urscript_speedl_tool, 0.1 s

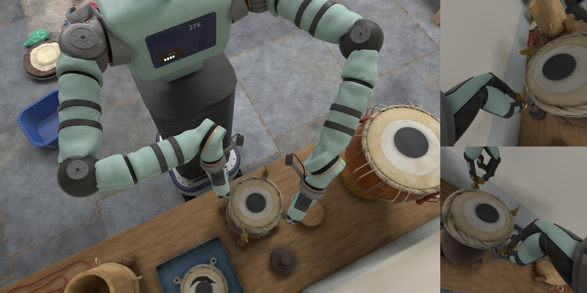R 8 844 196, 7 100 5, 14 4 -99, 0, tips 9 30 103, 13 48 105, 6 37 58. L 192 845 127, 3 100 -4, 41 2 91, 0, tips 18 -33 102, 13 -51 105, 5 -37 55. Base. Camera 1851, 0 93 36, 100 0 0

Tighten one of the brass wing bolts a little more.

speedl(in_tool([-0.006, 0.011, -0.033, 0.07, -0.05, -0.88]), a=5) # right
rq_move(251) # right
set_thumb([0.000, 0.000, 0.000]) # right
set_index([0.002, -0.010, -0.001]) # right
set_middle([0.000, 0.000, 0.010]) # right
speedl(in_tool([-0.003, -0.001, -0.025, -0.04, -0.02, -0.88]), a=5) # left
rq_move(255) # left
set_thumb([0.000, 0.000, 0.000]) # left
set_index([0.000, 0.000, 0.000]) # left
set_middle([0.000, 0.000, 0.000]) # left
set_base([0.000, 0.000, 0.00])
